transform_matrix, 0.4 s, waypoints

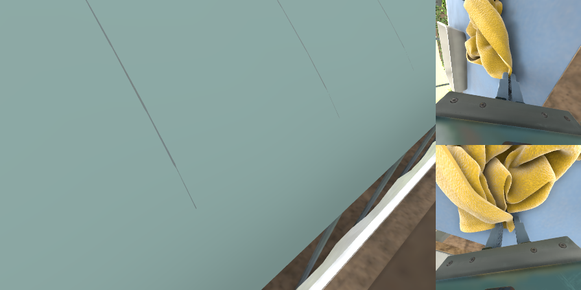R 618 -186 15, 0 0 -100, 78 63 0, 25. L 442 -38 27, 72 2 -70, -70 -1 -72, 3. Base. Camera 1508 -115 1065, -58 48 -66, 62 78 2
right matrix: -0.630 0.776 0.002 0.618 0.776 0.630 -0.002 -0.186 -0.003 0.000 -1.000 0.015; gripper: 0.025
left matrix: 0.024 -0.698 0.716 0.442 -1.000 -0.014 0.020 -0.038 -0.004 -0.716 -0.698 0.027; gripper: 0.003
base: 0.000 0.000 0.000

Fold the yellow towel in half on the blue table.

right matrix: -0.634 0.773 0.002 0.618 0.773 0.634 -0.002 -0.186 -0.003 0.000 -1.000 0.012; gripper: 0.019
left matrix: 0.024 -0.698 0.715 0.443 -1.000 -0.014 0.021 -0.038 -0.005 -0.716 -0.699 0.027; gripper: 0.005
